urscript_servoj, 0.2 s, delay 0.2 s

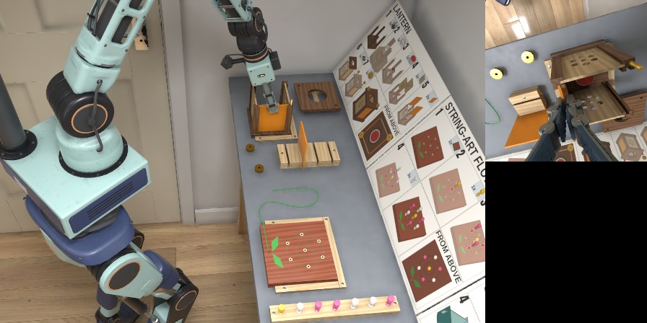R joints 14 29 8 118 -37 22 65, 516 -107 115, 23 -19 -95, 64 77 1, 3. Torso joints 405. Base. Camera -308 -749 1061, 49 44 -75, 69 -72 3
servoj([0.2464, 0.5119, 0.1403, 2.0583, -0.6407, 0.3831, 1.1423])
rq_move(250)
set_torso([0.405])
set_base([0.000, 0.000, 0.0000])

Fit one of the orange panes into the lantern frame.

servoj([0.2415, 0.5121, 0.1366, 2.0566, -0.6388, 0.3864, 1.1500])
rq_move(228)
set_base([0.000, 0.000, -0.0001])
